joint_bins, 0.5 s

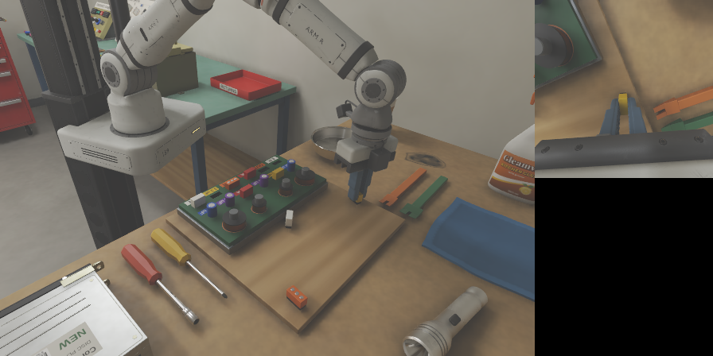R joints 10 47 73 0 60 -151, 706 -117 37, 0 0 -100, 63 77 0, 11. Torso joints 500. Camera 743 -713 443, -30 77 -55, 92 38 2

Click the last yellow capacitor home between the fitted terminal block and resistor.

129 120 130 128 135 132 0 128
